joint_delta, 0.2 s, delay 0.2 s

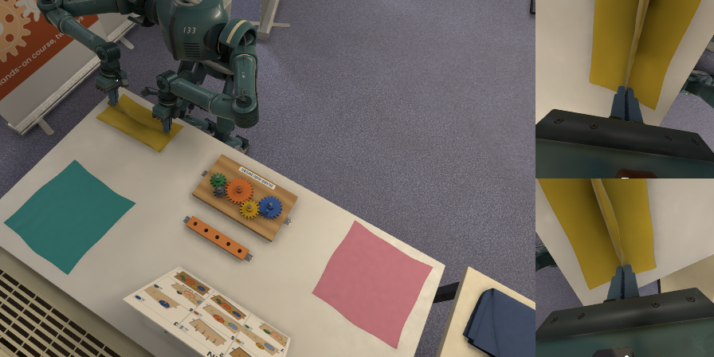R joints 92 47 -92 131 -110 87 -4, 397 -143 840, 35 0 -94, 94 -1 35, 3. L joints 99 38 -99 130 -107 83 4, 387 104 839, 34 0 -94, -94 -1 -34, 3. Torso joints 260. Base. Camera 857 749 1955, -40 -17 -90, -50 86 6

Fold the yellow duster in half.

R485503488515476496515502 L486498488507477495512503 B500500500
